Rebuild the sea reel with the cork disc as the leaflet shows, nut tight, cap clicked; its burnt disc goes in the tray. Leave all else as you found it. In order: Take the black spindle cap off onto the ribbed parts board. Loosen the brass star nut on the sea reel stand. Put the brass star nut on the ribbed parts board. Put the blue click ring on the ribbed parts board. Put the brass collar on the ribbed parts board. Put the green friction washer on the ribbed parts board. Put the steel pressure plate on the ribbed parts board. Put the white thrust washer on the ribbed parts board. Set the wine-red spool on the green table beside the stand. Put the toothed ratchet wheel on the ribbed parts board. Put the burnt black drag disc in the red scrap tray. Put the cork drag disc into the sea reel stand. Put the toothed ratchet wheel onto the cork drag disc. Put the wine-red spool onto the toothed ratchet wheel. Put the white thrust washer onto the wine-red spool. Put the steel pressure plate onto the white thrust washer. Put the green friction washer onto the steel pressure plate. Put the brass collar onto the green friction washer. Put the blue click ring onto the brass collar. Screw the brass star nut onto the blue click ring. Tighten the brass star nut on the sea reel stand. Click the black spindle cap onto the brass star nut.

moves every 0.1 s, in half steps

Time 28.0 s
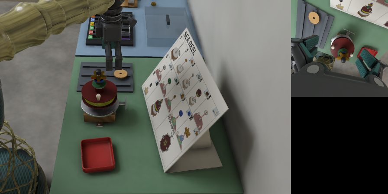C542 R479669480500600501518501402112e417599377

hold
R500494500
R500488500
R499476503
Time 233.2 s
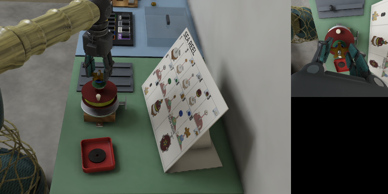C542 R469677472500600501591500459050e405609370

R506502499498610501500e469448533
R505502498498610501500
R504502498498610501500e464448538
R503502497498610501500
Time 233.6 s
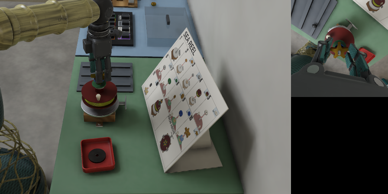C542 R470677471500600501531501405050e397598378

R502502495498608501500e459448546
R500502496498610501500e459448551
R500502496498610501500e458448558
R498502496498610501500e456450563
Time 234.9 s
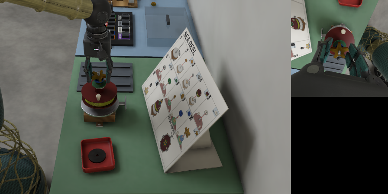C542 R469677468501600501400501500050e373573412

hold
hold
hold
R500500500500498500514
hold
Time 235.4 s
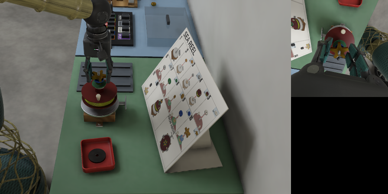C542 R469677468501600501400501500056e373573412

hold
hold
R501500502498486501500
R503502503498444501500
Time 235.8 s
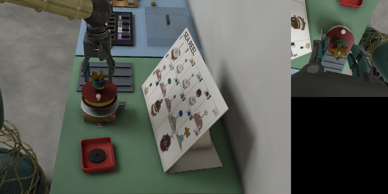C542 R469677468500600500400500495064e374573412

R504502505500406500500e544534426
R505502502500392500500
R504500505500390500500e551548421
R501500508501390502500
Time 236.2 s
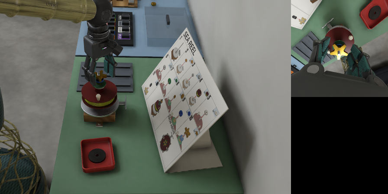C542 R470677469500600500432500427064e383582395

R502500505501390502500e550552434
R502500505500392500500
R500500509502390499500e546554445
R497500508501390502500e547558447
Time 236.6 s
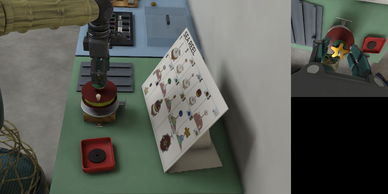C542 R470677471500600500509500400064e394593382

R497500503501392502500
R496500506500392500500e540554461
R494500507500390500500
R495502502501390502500e536556467
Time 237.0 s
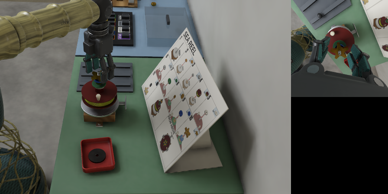C542 R469677472500600500579500439064e402605373

R494502501501390502500
R492500501500390500500e533554470
R492498501500390500500e534556472
R494502496501392502500e529554476
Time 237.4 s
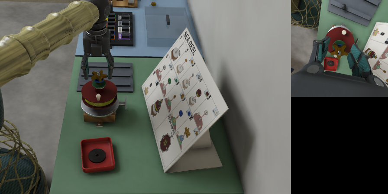C542 R468677472500600500598500518064e409617367

R496502495501390502500e528552479
R494500496500390500500e527552482
R497500497500392500500
R498500495500394500500e523548488
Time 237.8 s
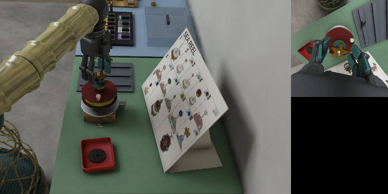C542 R467678471500600500553500585064e415628363

R499500494500394500500
R502502495501396502500e524550490
R501500497501402502500
R501500497500438500500
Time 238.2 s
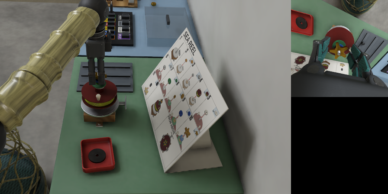C542 R467678469500600500478500598064e420638360

Re506512499
hold
hold
hold
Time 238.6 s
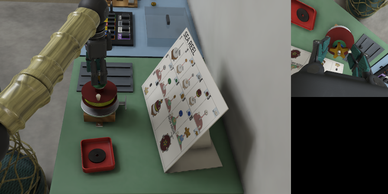C542 R467678469500600500469500595064e420639360

hold
hold
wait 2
R499498503500500500476
hold
